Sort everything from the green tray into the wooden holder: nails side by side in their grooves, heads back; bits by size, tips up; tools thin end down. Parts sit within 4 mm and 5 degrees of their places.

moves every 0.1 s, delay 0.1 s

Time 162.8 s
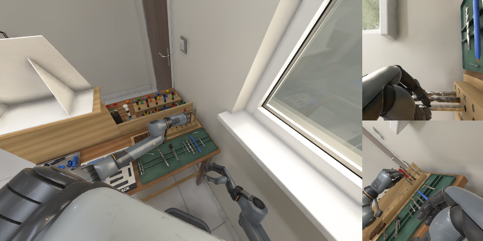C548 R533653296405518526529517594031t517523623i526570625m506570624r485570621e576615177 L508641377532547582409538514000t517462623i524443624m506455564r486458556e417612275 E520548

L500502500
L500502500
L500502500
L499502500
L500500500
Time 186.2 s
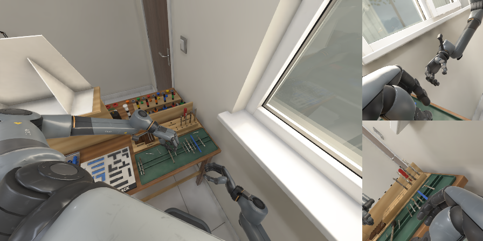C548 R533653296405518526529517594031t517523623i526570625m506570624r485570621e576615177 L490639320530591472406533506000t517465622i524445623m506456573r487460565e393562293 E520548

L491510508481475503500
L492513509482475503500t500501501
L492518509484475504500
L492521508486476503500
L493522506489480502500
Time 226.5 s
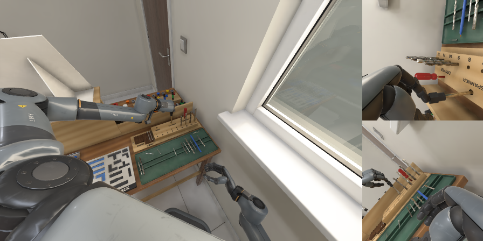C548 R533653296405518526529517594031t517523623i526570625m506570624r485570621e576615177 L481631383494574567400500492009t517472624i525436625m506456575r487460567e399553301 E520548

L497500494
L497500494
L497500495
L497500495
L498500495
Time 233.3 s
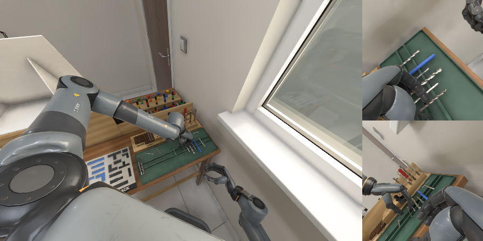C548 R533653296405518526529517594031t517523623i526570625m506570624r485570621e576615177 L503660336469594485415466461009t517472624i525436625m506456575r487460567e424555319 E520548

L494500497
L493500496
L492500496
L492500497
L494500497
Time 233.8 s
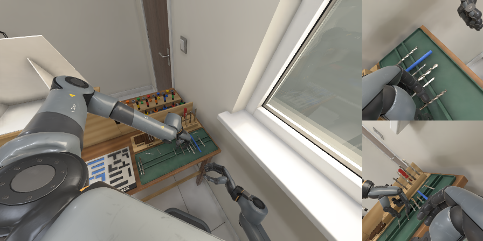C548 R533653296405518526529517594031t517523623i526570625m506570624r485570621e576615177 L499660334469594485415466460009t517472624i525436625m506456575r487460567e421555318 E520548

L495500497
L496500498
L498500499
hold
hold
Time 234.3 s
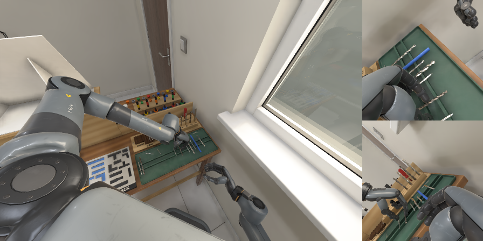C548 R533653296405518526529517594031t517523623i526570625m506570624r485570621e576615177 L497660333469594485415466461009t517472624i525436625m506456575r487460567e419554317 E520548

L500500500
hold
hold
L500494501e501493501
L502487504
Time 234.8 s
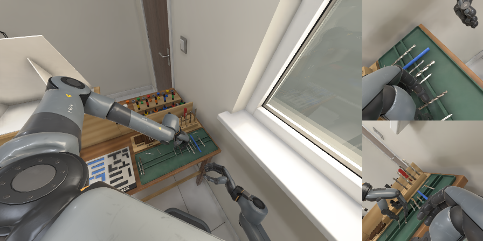C548 R533653296405518526529517594031t517523623i526570625m506570624r485570621e576615177 L497660333469594485415466461009t517472624i525436625m506456575r487460567e419554317 E520548

L509479507499498500500
L517475509498496500500
L522481508499499500500
L522493505501502501500
L514502502501503501500
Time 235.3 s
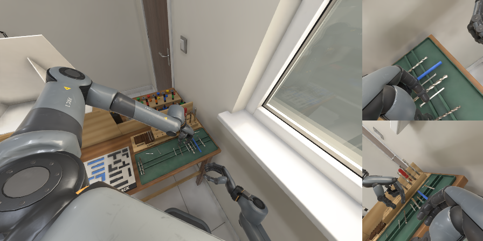C548 R533653296405518526529517594031t517523623i526570625m506570624r485570621e577615177 L505650337469594484416465459009t517472624i525436625m506456575r487460567e423549319 E520548

L504507500501502500500
L499506499
hold
hold
hold
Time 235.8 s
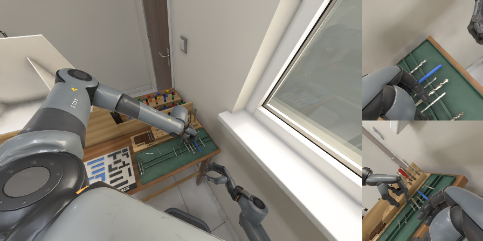C548 R533653296405518526529517594031t517523623i526570625m506570624r485570621e577615177 L507652337469594485415465461009t517472624i525436625m506456575r487460567e426550320 E520548

L501506501
L500512501500501500500
L500515500
L501514500
L500511500
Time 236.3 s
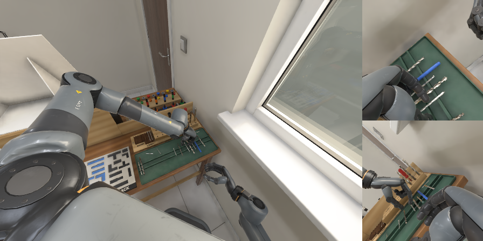C548 R533653296405518526529517594031t517523623i526570625m506570624r485570621e577615177 L507657337468594486414465462009t517472624i525436625m506456575r487460567e427553320 E520548

L500507500
L499503499
L497501498
L496499498
L495498497
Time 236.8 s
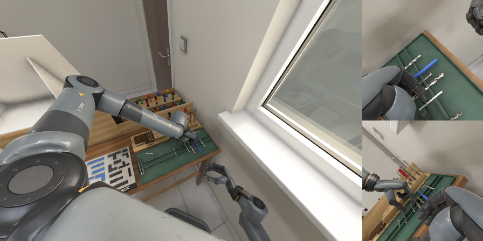C548 R533653296405518526529517594031t517523623i526570625m506570624r485570621e577615177 L506660337469594486414465461009t517472624i525436625m506456575r487460567e427555320 E520548

L494499497e497496499
L494500497
L495500497
L495500497
hold
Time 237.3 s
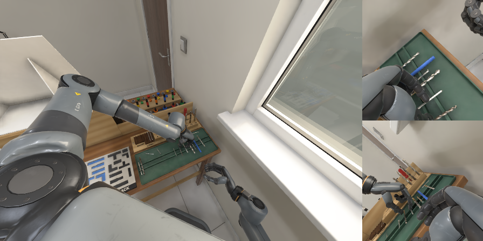C548 R533653296405518526529517594031t517523623i526570625m506570624r485570621e576615178 L504659336469594486414466461009t517472624i525436625m506456575r487460567e425554320 E520548

L498501500
hold
hold
L501495501
L503489504
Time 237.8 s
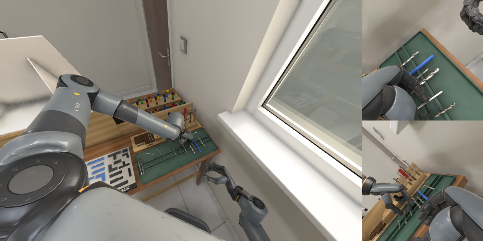C548 R533653296405517526529517594031t517523623i526570625m506570624r485570621e576615178 L503659335469594486414465461009t517472624i525436625m506456575r487460567e424554319 E520548

L510481508500498499500
L517477511499497499500
L521483510
L521492507500501501500
L514501503
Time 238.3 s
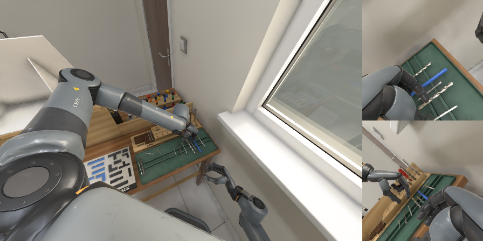C548 R533653296405518526529517594031t517523623i526570625m506570624r485570621e576615178 L511651340470594484415466460009t517472624i525436625m506456575r487460567e428550321 E520548

L505505500501501500500
L500505498501501500500
hold
hold
L500500500
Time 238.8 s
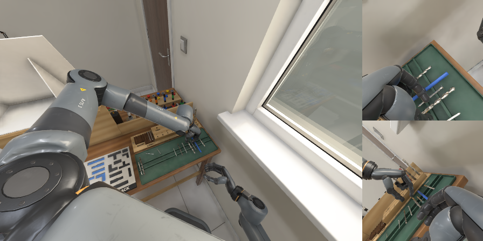C548 R533653296405518526529517594031t517523623i526570625m506570624r485570621e577615178 L513652340469594486415465461009t517472624i525436625m506456575r487460567e432552322 E520548

L500501500
L500506500
L500512500
L500515500
L500514501e505506501
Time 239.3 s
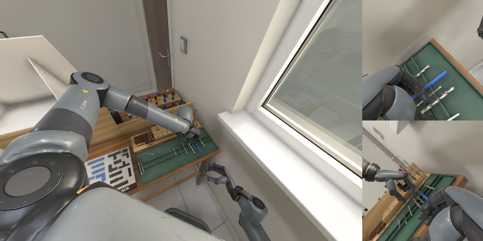C548 R533653296405518526529517594031t517523623i526570625m506570624r485570621e576615178 L513656340469594485415465461009t517472624i525436625m506456575r487460567e432554322 E520548

L500510500
L500506500
L498503499
L497501498
L496500498
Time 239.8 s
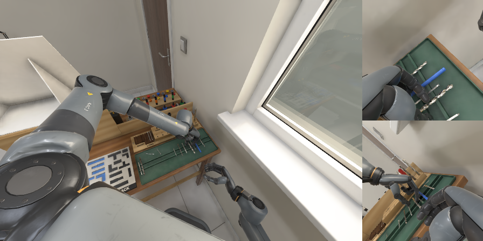C548 R533654296405518526529517594031t517523623i526570625m506570624r485570621e576615178 L513660340469594486415465461009t517472624i525436625m506456575r487460567e433556322 E520548

L496500498
L496500498
hold
hold
hold
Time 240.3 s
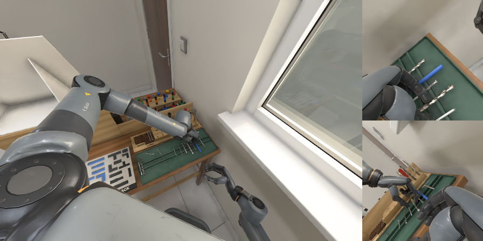C548 R533654296405518526529517594031t517523623i526570625m506570624r485570621e576615178 L511660339469594486415465461009t517472624i525436625m506456575r487460567e432556322 E520548

Le497503499
Le492514496
Le488523493
Le487526491
Le489527490
Le491525490
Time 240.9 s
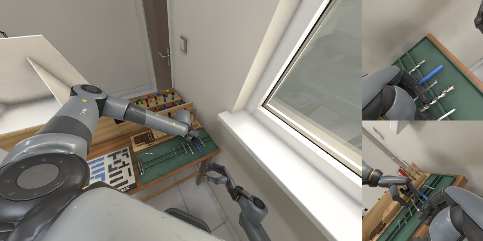C548 R533653296405518526529517594031t517523623i526570625m506570624r485570621e577615177 L511659339469594486415465461009t517472624i525436625m506456575r487460567e427564319 E520548

Le492526489
Le494523490
hold
hold
hold
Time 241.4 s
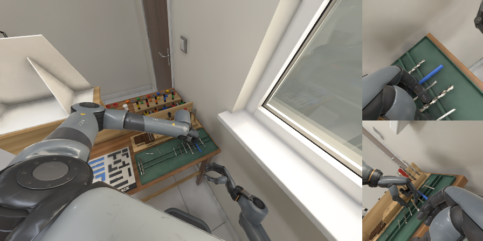C548 R533653296405518526529517594031t517523623i526570625m506570624r485570621e577615177 L511659339469594485415465461009t517472624i525436625m506456575r487460567e424575314 E520548

L500495499500501500500
L499490499500502500500
L499488499500509500500
L500487499501517499500
L500488498501522499500
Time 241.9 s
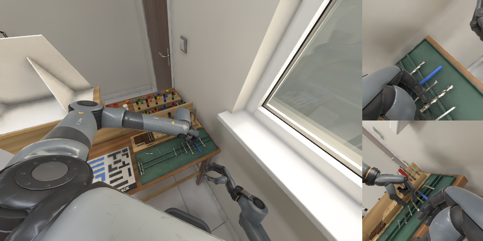C548 R533653296405518526529517594031t517523623i526570625m506570624r485570621e577615177 L511656339468594488412465466009t517472624i525436625m506456575r487460567e423573315 E520548

L500490496501525500500t500497500i500503500
L500492496500527501500t500497499i500503499
L500493496500528501500t500493498i499507498m500500498r500500498
L501495496500528502500t500499500i500501500m500500501r500501500
L501496496499528502500t500497499i500503499m500500499r500500499
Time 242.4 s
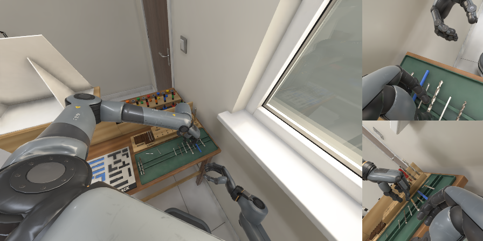C548 R533653296405518526529517594031t517523623i526570625m506570624r485570621e577615177 L511651338466594505406466510004t517468623i525439624m506456574r487460566e424568317 E520548

L501497495499528502500t501495499i500505499m500500497r500500497
L501497495499528502500t500500501i500500501m500500501r500500501
L500498495498528503500t500501501i500499501m500500501r500500501
L501499496498529504500t499503501i500496501m500500503r500500503
L501500496498529504500
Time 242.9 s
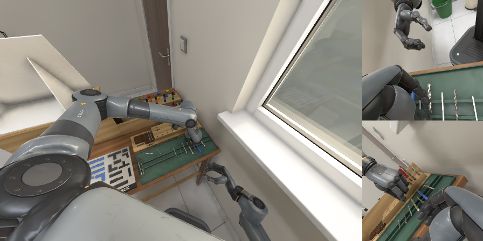C548 R533653296405518526529517594031t517523623i526570625m506570624r485570621e577615177 L511649336470593520426464556000t517466623i525442625m506456574r487460566e429566320 E520548

L502500495497529504500t500501500e519497506
L501500496497530504500
L502500496497530504500
L502502495496530504500
L502502496496530504500
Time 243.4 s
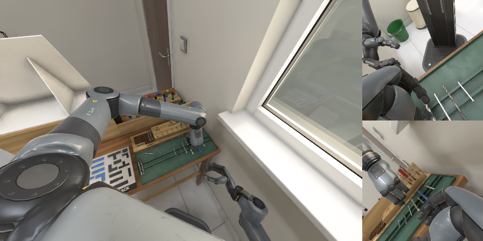C548 R533653296405518526529517594031t517523623i526570625m506570624r485570621e576615177 L512649334478593531471464589003t517467623i525439625m506456575r487460567e439566322 E520548

L501502496496530504500
L501503496496530504500
L502504495497531504500e518498502
L503504496497531503500
L503505496497529503500
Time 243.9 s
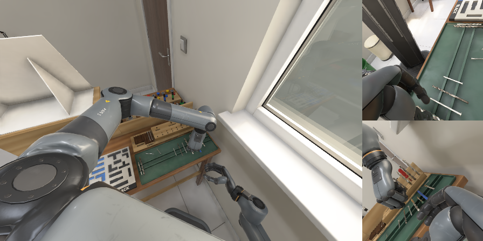C548 R533653296405518526529517594031t517523623i526570625m506570624r485570621e577615177 L514651331491594533527471592003t517467623i525439625m506456575r487460567e449566323 E520548

L503506496497527503500
L503506496497523502500
L503505497498518501500
L502504498499512501500
L502503499500507500500
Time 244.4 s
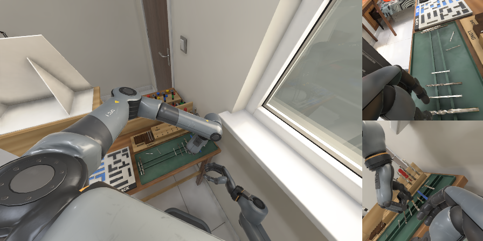C548 R533653296405518526529517594031t517523623i526570625m506570624r485570621e576615177 L516654329502596529567477571003t517467623i525439625m506456575r487460567e455567323 E520548

hold
L500500500500500500500
hold
hold
L500506500
L500512500500499500500
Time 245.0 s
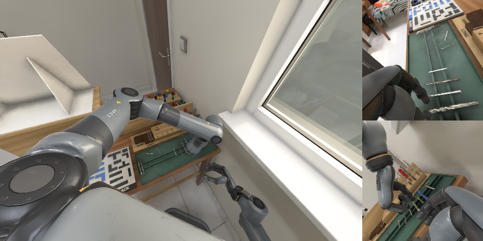C548 R533653296405518526529517594031t517523623i526570625m506570624r485570621e577615177 L516655329503596529571478566003t517467623i525439625m506456575r487460567e456567323 E520548

L500515500
L500514500
L500511499
L500506499
L500503500
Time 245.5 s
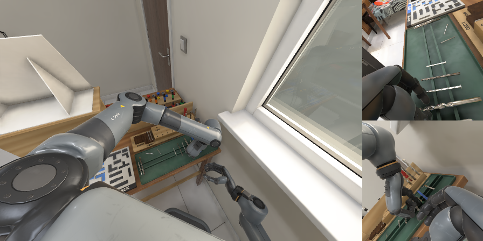C548 R533653296405518526529517594031t517523623i526570625m506570624r485570621e577615177 L516662329503596529571478567003t517467623i525439625m506456575r487460567e458571322 E520548

L500501500500499499500t500498500i500502500
L500500500499496498500t500496500i500504500
L500499500499492497500t500496500
L500500501499490497500t500496500i500504500e496497501
L500500501499491497500t500496500i500504500
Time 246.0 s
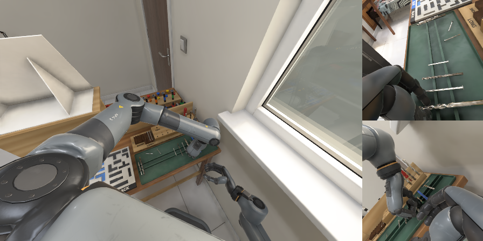C548 R533653296405518526529517594031t517523623i526570625m506570624r485570621e577615177 L516662329504596528564476573000t517464623i524443625m506456575r487460567e456572322 E520548

Lt500499500i500501500
L500500499t501495498i500505498m500500498r500500498
Lt501491497i499509496m500500497r500500497
L500500500500499500500t502489496i499511495
Lt502489497m500500497r500500497
